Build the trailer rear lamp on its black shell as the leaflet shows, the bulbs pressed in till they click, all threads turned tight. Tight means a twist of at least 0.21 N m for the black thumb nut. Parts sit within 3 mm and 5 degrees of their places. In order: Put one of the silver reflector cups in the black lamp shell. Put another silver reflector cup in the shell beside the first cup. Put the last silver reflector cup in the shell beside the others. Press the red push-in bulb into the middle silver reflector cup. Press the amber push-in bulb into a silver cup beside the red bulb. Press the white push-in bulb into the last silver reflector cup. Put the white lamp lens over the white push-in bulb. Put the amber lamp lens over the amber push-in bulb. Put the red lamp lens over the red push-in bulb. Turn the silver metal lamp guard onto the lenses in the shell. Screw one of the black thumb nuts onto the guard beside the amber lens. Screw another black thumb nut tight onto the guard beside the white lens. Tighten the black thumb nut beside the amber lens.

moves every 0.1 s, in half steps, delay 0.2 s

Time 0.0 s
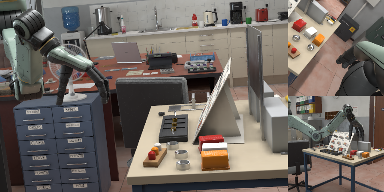C512 R447571594500600500600500492115t519487648i527625649m505626650r484626645e393568654

hold
R500494500
R500480500e500480500
R500464500e500464500
R499458502e500458500
R499464502e499462502
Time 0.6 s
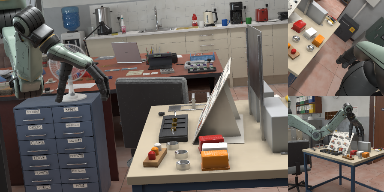C512 R447567594500600500600500492115t519487648i527625649m505626650r484626645e394563654

R500476500e499474502
hold
hold
hold
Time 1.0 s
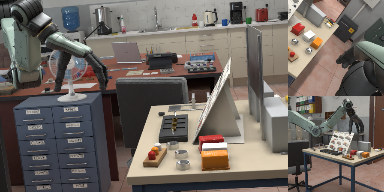C512 R447562594500600500600500492115t519487648i527625649m505626650r484626645e393558654

hold
hold
B502500500
B512500500
B526500500
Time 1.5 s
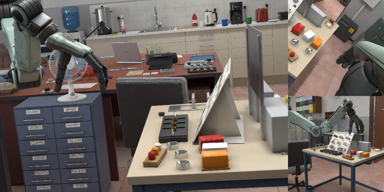C512 R447562594500600500600500492115t519487648i527625649m505626650r484626645e394558654

B538500501
B543500501
R507502501 B542500501
B535500500
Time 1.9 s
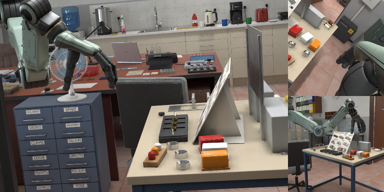C512 R463562593500600500600500493115t519487648i527625649m505626650r484626645e409558653

B523500500
hold
hold
hold
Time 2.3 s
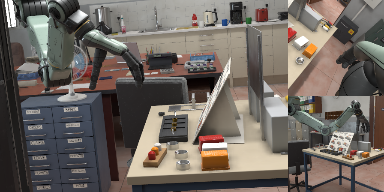C512 R474562592499600500600501493115t519487648i527625649m505626650r484626645e420557652

hold
hold
hold
hold
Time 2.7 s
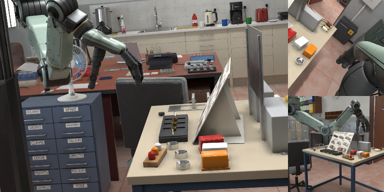C512 R473562592500600500600500493115t519487648i527625649m505626650r484626645e419558652

hold
hold
Ri498500500m500489500r500496501
Ri496500500m500459491r500473498
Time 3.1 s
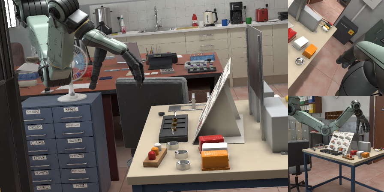C512 R473561592500600500600500493115t519487648i527625649m505626650r484626645e419558652

Ri494500499m501435465r501432476
Ri494500499m503442447r502430446
Rm501469455r503455439
Rm500491478r502488458
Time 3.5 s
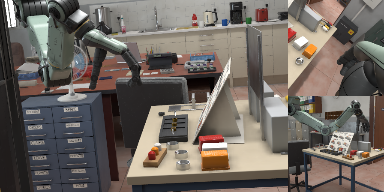C512 R473561592500600500600500493087t519487647i522624649m507561617r485561622e419558652

Rm501497492
Rm501500494
hold
hold
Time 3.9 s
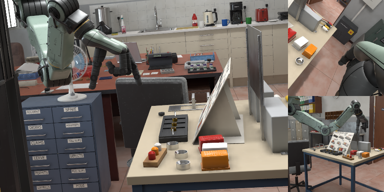C512 R473561592500600500600500493082t519487647i519625648m507552594r486549581e419558652

hold
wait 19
R509512518t500503501i500490502
R516526537498502499500t500506501i500487502
R526538553501504498500t500509501i500485501
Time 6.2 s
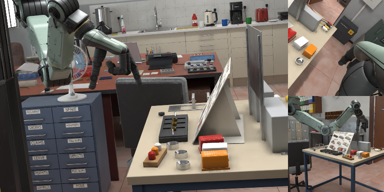C512 R473562593500600500600500493083t519487647i519625648m508553590r487549580e420559653

R531546565506504499500t500511500i500488500
R535554574510510501500t500511500i500489500
R536558575516518500500t500511500i500490500
R538558576520524498500t500510500i500494500
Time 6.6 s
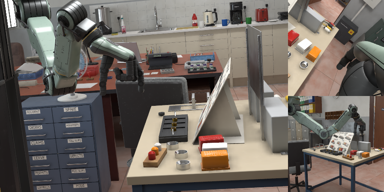C512 R480571605501600502599500489062t520498649i520606650m508553590r487549580e422571664

R537558578519526495500t500511500i500495500
R535558576521526494500t500501500i500499500
R534558575522528492500t500507500i501490500m500500498r500500498
R534558575521528491500t499500500i500499500m499500500r500500499
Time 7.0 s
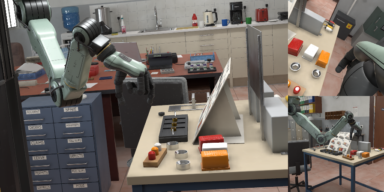C512 R489586625506598518595500468045t520511649i520598650m508553590r487549580e422584678

R534558575521528491500t500504500i500499500
R534558575520528488500t500503500m500500501r500500501
R534560578519526487500
R533560579517526489500
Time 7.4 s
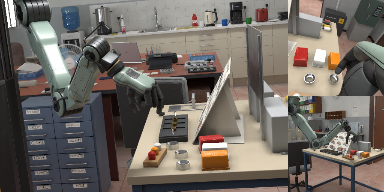C512 R497597640516594529587500450041t519513649i520595650m507553590r487549579e418596694

R535560579515524489500
R535558579512520489500
R534558578511516491500
R532560571505510494500
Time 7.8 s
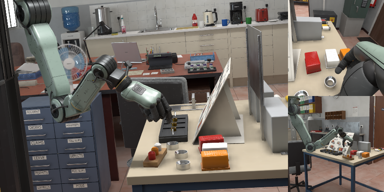C512 R506610658531588536576500435039t519516649i520595650m508553590r487549580e411604712

R527558562
R518554541
R510548519
R504528508
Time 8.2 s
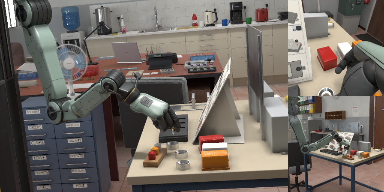C512 R513623673536586537571500430039t519516649i520595650m508553590r487549580e406607722

hold
hold
hold
R498514499t500502500i500498500
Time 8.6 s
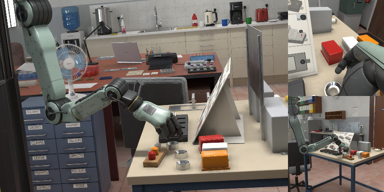C512 R513628675536586537571500430039t519516649i520595650m508553590r487549580e405607723

R498528499
R500532500t500508499i500492499m500500498r500500498
R500530500t500502500i500499500m500499500r500499500
R500522500t500505500i500495500m500500499r500500499
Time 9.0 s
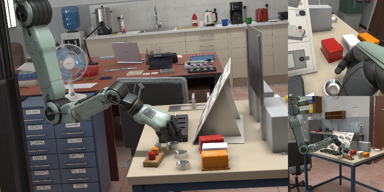C512 R513633675536586537571500430035t519519649i520592650m508553589r487549580e404608724

R498514499t500498500i500503500m500500501r500500501
Rt500498500
hold
hold
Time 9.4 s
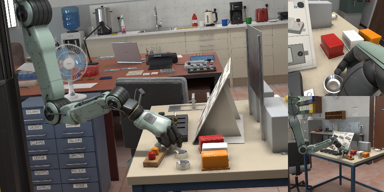C512 R513636674536586537571500430034t519520648i520592649m508553589r487548580e403608725

hold
Rt500502500i500499500
Rt500506500i500496500
R502500501t500509500i500492500
Rt500510500i500490500
Rt500502500i500498500
Rt501507499i501493499m500500497r500500497
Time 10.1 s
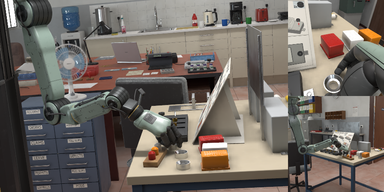C512 R513636675536586537571500430026t519525649i520588650m508553589r487549580e403608725

Rt501514497i502487497m500499496r500500496
R500502500t501516496i502484497
R500498500t501518496i502483496m500500496r500500497
R499478502m500500496r500500497
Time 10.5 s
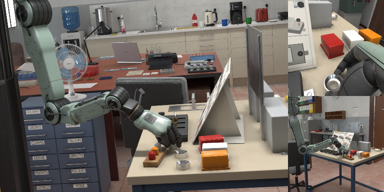C512 R513636675536586537571500430022t520527648i520586649m508552586r487549576e403608725

R499456504m500500496r500500497
R502440520m500500496r500501497
R504434539m500500496r500501497
R504442566
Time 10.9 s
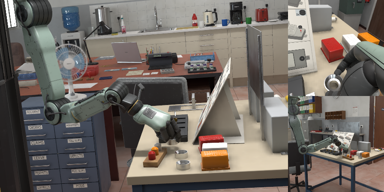C512 R513628676536586536571500430022t519528648i520586649m508552581r487549573e404608724

R508458590m500501497r500501497
R509474601
R508486603
R508494603m500501498r500501498
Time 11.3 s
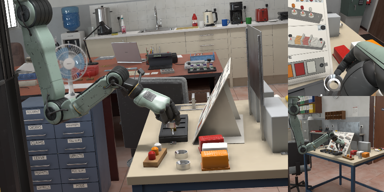C512 R515618698536586536571499430023t519528648i520586649m508553577r486550569e402608729

R509498601
R508500603
R509500604
R509500604
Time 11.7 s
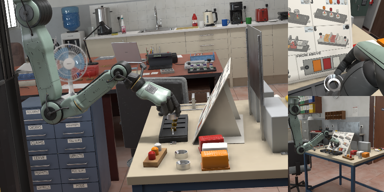C512 R518617721536586536571499430023t519528648i520586649m508554575r486551567e398609734

R508500603
R507506597
R508514587
R506526565
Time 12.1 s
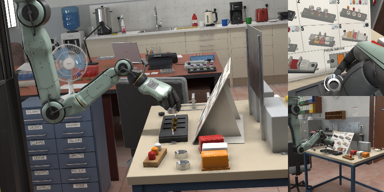C512 R520618741536586536571499430023t519528648i520586649m508554575r486551567e398609736

R502534541
R502536520
R501530506
R500516500
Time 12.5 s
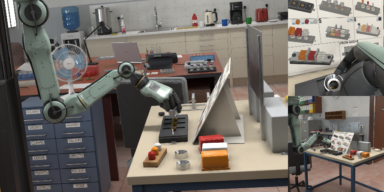C512 R521625751536586536571500430023t519528648i520586649m508554575r486551567e397609737

hold
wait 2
R500502500
R503504500501500498500
R503506500
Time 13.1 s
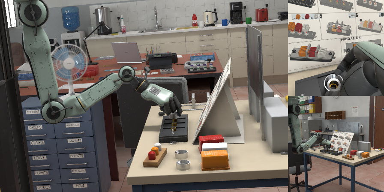C512 R521627751536586536571500430023t519528648i520586649m508554575r486551567e396609737

R500508500
R500508500
R500508500
R500510500
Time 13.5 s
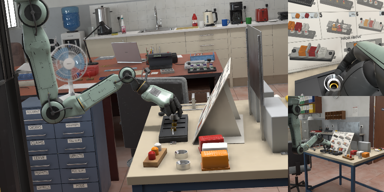C512 R521628751537585537571500430023t519528648i520586649m508554575r486551567e395609737

R500510500
R500508500
R498508499
hold
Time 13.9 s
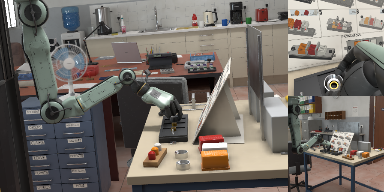C512 R521631751537585537571500430023t519528648i520586649m508554575r486551567e395609737

R500502500
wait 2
R500500500t501513498i502487498
Rt500504499i500496499
R500498500t500499500i500501500
hold
Rt500499500
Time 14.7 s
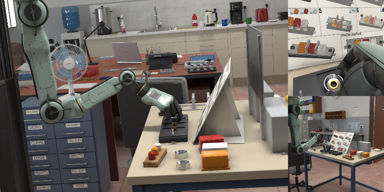C512 R521631751537585537571500430025t519526648i519587649m508554575r486551567e394609737

R502498501i500501500
R502496501t500497500i500503500
R500492500t500492500i500508500m500499504r500499504
R498474499t500489500i500510500m500498508r500497507
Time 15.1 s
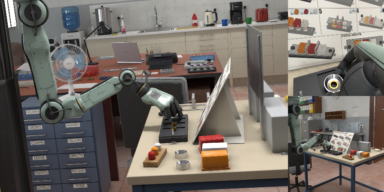C512 R521630751537585537571500430029t519524648i519590649m508554575r486551567e395609737

R499458494t500490500m500499510r500498509
R500458466500502500500m500499508r500499507
R500466435m500500506r500500505
R499480411503506497500m500500504r500500503
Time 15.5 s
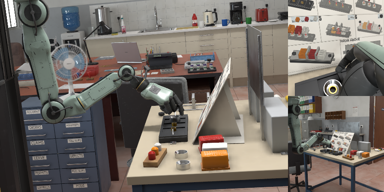C512 R521623748537585537571499430043t519514649i519599649m508552585r487549576e396609737

R499494398504510495500
R498502397505512497500r500500501
R498504397504514495500
R498504397504514493500
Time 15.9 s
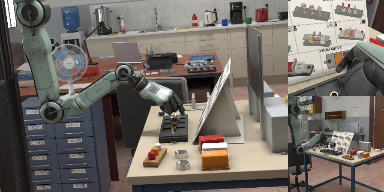C512 R521620723542583537566500425044t519513649i519599649m508552589r486549579e396609735

R498504397505514494500
R496504395505516494500
R496502395504516493500
R498502397502516494500
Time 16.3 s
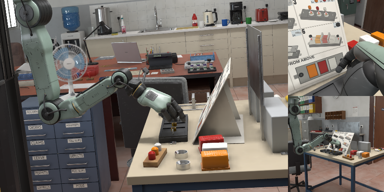C512 R520621700550579536557501418044t519513649i519599649m508552589r486549579e396609733

R498502397502516494500
R498504397502516494500
R499502395502514494500
R498502397502512494500
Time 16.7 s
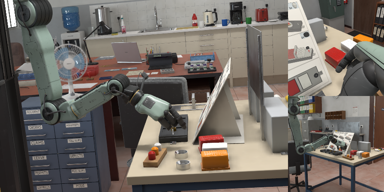C512 R519621679557576532549501413044t519513649i519599649m508552589r486549579e400609729

R499502398501510496500
R499506405
R500512416
R500526440
